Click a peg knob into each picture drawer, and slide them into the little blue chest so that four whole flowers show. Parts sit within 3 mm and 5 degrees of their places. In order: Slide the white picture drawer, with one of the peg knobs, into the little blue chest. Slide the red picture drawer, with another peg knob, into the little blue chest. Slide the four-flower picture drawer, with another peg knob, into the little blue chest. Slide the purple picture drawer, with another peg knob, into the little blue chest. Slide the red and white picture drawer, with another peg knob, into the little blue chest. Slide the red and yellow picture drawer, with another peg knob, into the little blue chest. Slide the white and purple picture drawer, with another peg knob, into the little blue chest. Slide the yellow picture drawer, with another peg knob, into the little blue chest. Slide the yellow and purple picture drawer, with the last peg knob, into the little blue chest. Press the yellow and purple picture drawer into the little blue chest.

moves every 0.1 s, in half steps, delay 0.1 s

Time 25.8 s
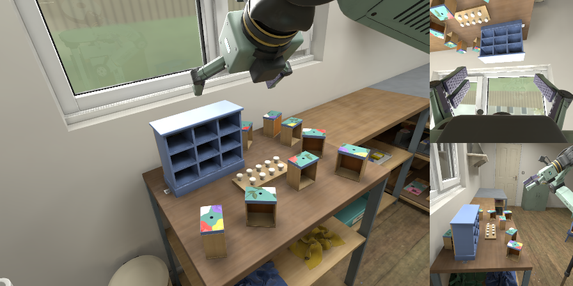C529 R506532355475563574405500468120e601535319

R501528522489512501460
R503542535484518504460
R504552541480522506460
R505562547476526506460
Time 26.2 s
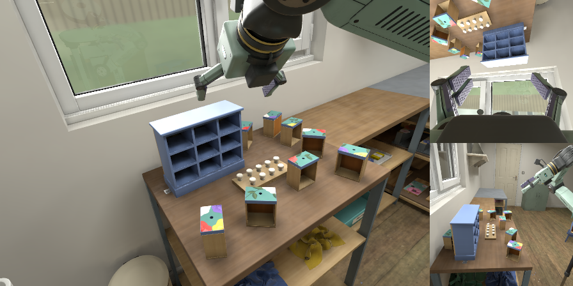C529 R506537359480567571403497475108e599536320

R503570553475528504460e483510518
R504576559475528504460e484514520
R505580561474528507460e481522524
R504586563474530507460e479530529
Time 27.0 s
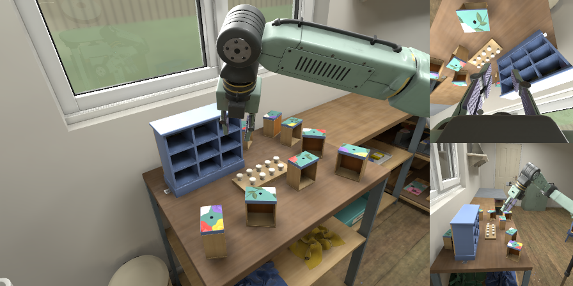C529 R508569383498589546403487519035e591545331

R504592563476530506500e469546530
R504592563476530506500e464548531
R504592563474530507500e459548529
R503590560474530507500e455548526
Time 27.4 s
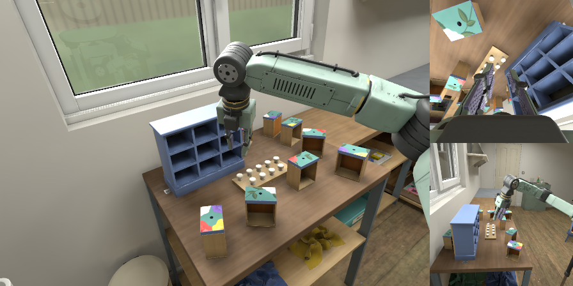C529 R509591399502596526411490544030e581557339

R502584555476528506500e451542524
R503572548478526505500
R503564544480524504500
R502554538484520504500
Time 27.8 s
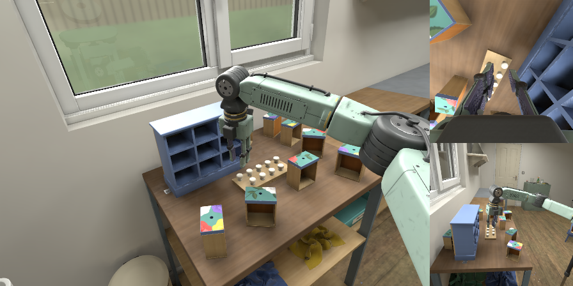C529 R510606408502599510420495560030e573564342

R501542527488516504500
R501522515
hold
hold
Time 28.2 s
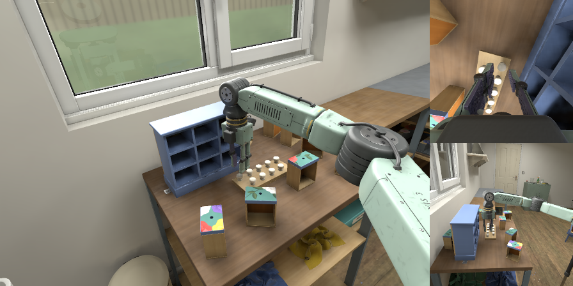C529 R510615414500600500428500570030e565569345

R500500500500500500500
R500500500
hold
R499502498
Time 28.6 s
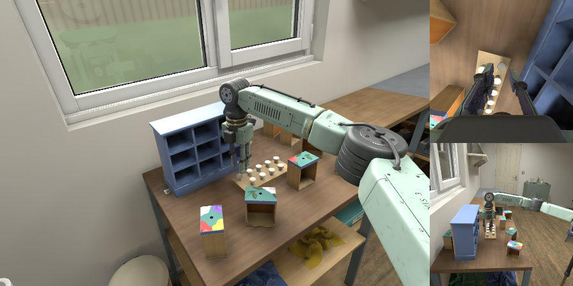C529 R510615414500600500428500570030e565569345

R500512500
R500526500
R500538500
R499540498
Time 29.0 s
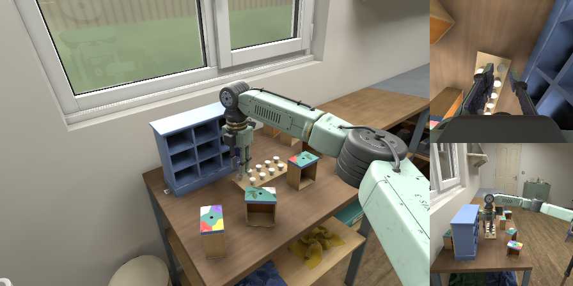C529 R510619414500600500428500570030e566571345

R500536500
R500528500
R498516501e504500498
R500510500e504498498
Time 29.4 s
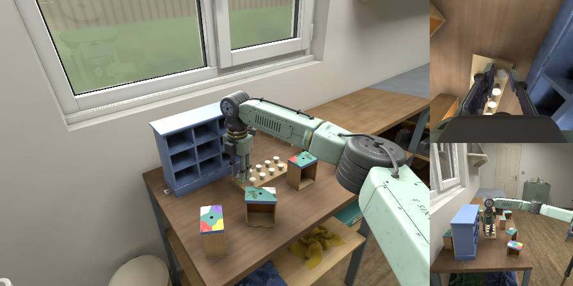C529 R510626414500600500428500570030e567575345

hold
R500502500
hold
R500500500500500500470
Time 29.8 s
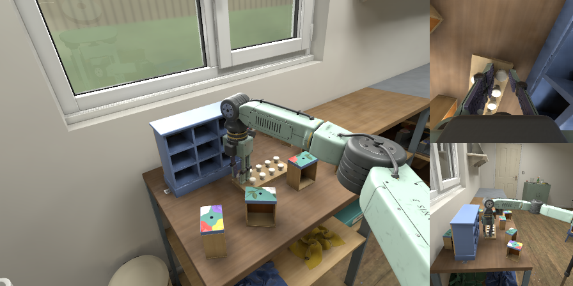C529 R510626414500600500428500570030e567575345

R500500500
hold
hold
hold
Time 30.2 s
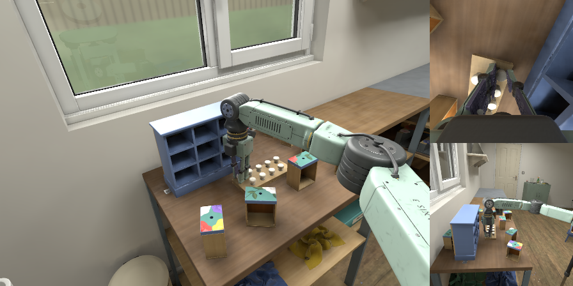C529 R510626414500600500428500570020e567575345

hold
hold
hold
hold
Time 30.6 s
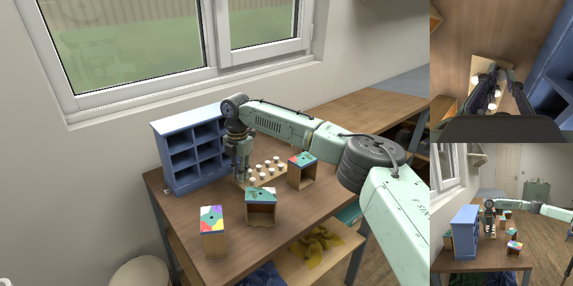C529 R510626414500600500428500570019e567575345

hold
R500492500
R500480500
R500464500
R500452496
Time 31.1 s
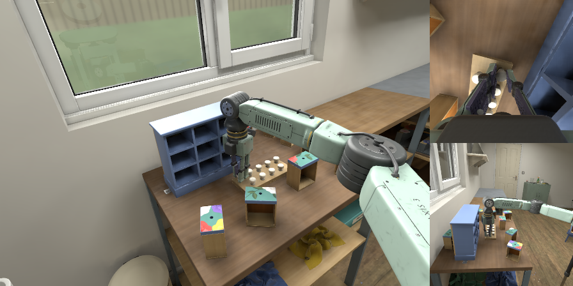C529 R510625414500600500428500570019e567574345

R506446477
R513442452
R520438431e566472483
R524436413e574464477
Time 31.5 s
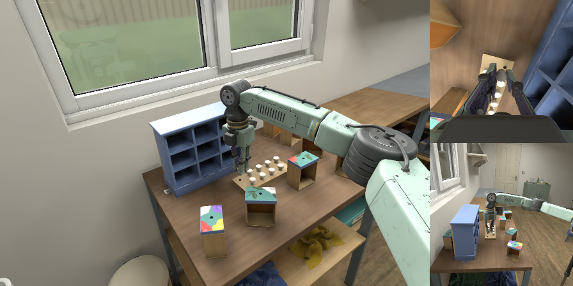C529 R511614410500600501428500570019e571569344

R524442405e575448467
R526450400e571454464
R524456401e565450461
R522462405e559448457
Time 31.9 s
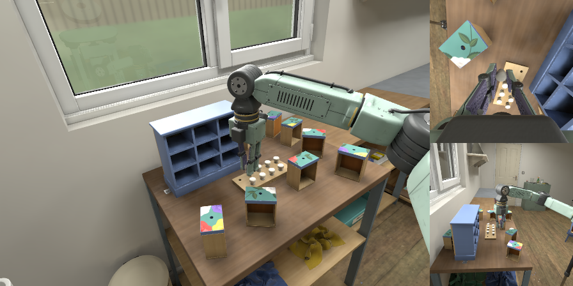C529 R516602391500600502428499570019e587560337

R519472417e548462463
R515482431e538482473
R509492461e520494487
R503498485
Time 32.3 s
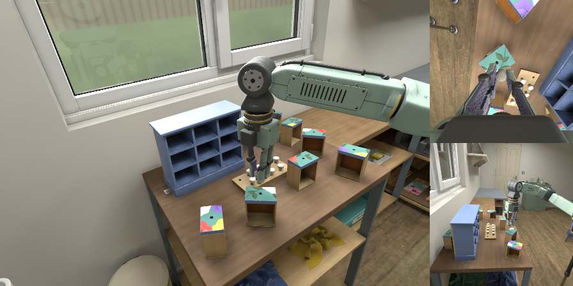C529 R520595373500600501428499570019e597553330

hold
hold
R500512500
R501524502
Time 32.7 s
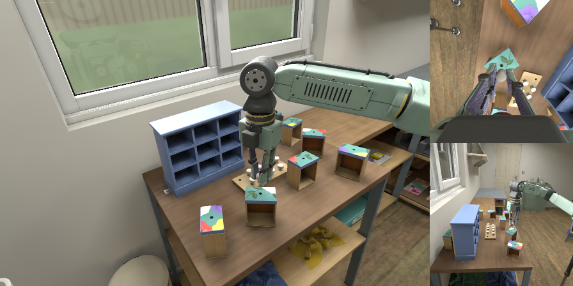C529 R520595371500600500428500570019e598552329

R501530502
R500530500
R500526500
R500522500
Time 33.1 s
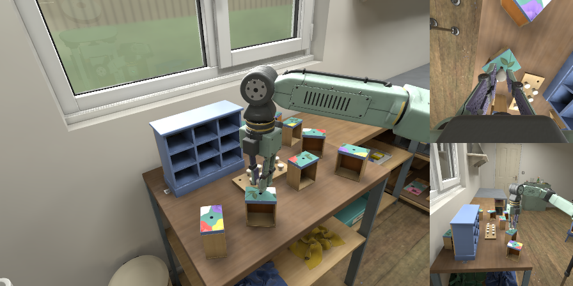C529 R520601372500600500428500570019e599556330

R500520500e502504499
R500518500
R500514500
R500512500
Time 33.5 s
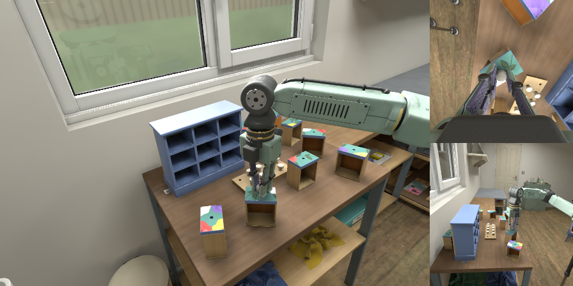C529 R520605372500600500428500570019e599557330

R500510500
hold
R500504500
R500496500
R500486500
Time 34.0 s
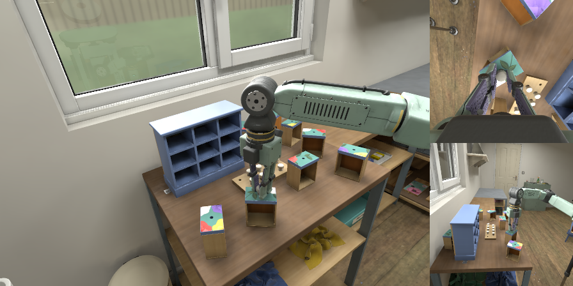C529 R520605372500600500428500570019e599557330

R500476500
R500474500
R500476500
R500484500
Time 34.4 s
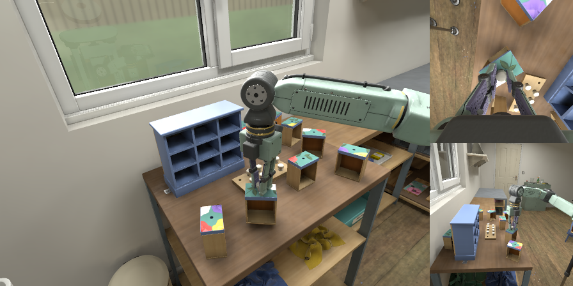C529 R520602372500600500428500570019e599556330

hold
hold
hold
R499498503498504505500e507500496
R500494504497510511500
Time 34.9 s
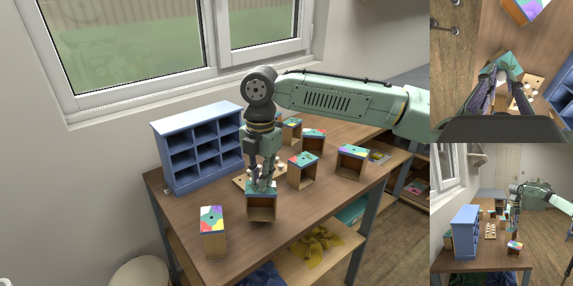C529 R520600372500600500428500570019e598555330

R501492506496516518500
R499490507496520522500
R498488510495524525500
R501488511495526525500
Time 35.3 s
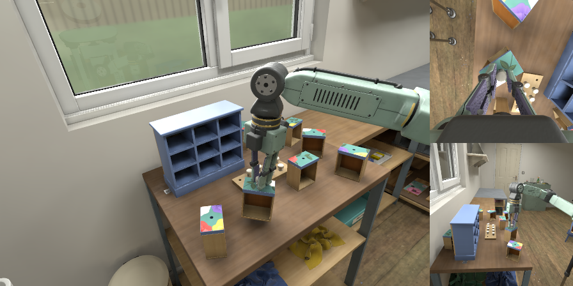C529 R520598373489599498436494576019e602558328

R499488512494526528500e530526484
R499488512494526528500e533524480
R500486513494528528500e531530481
R500486513494528531500e533532478
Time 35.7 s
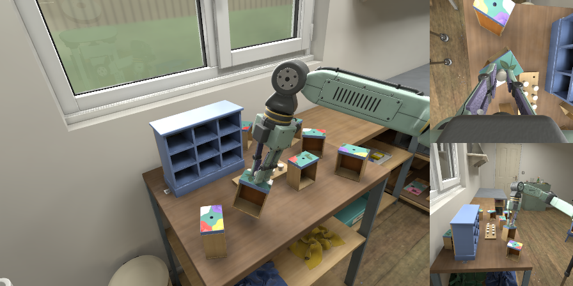C529 R520596375470595498453487587019e608563325

R501486515494528531500
R501484515494526528500
R500486516494528528500
R500486518495528530500
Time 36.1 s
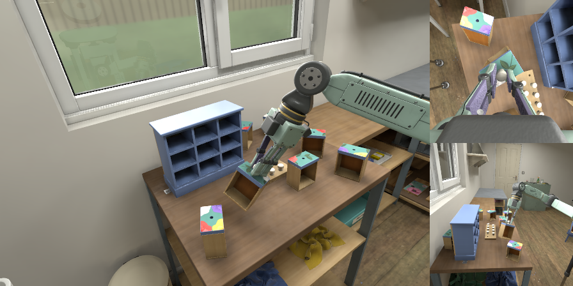C529 R520593378451587502474483595019e614570321

R502488517494528531500
R502488517493526529500
R502488517493528529500e524532473
R500488518495528530500
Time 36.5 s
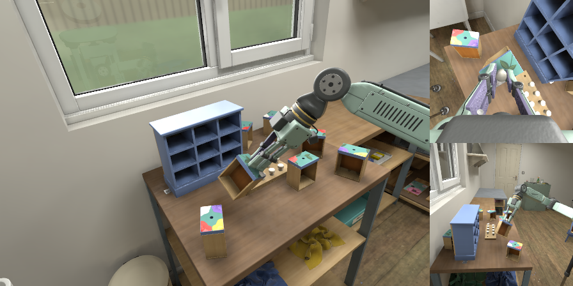C529 R520590382435575510498484599019e619578316

R502490517495528530500
R502490517495526530500
R502492517494528528500
R503492519494528528500
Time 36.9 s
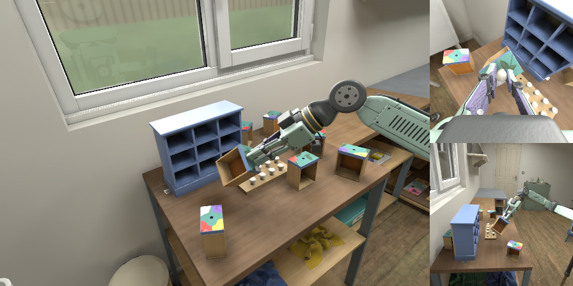C529 R521588385424561522520490597019e624586311

R502494517494528528500
R503494519495526530500e514534470
R502496517495526530500e512530471
R503496519494528528500e512532471
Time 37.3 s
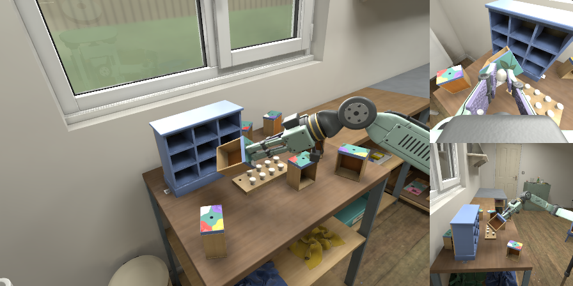C529 R521587389419546535540500592019e626594305

R502498517493528529500e507532476
R502496517494528531500e507528476
R504498516495528530500
R505500518494528528500
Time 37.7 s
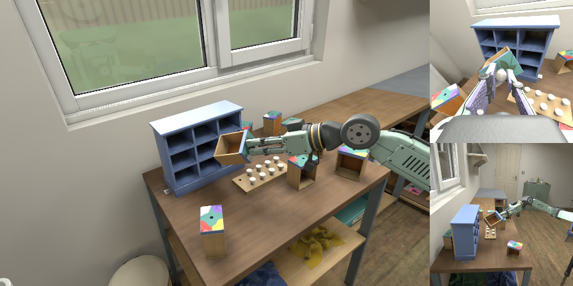C529 R521586393419531550556514582019e628599300

R502500517494526528500
R502498517495528530500
R501500515495528530500
R501500515495528530500
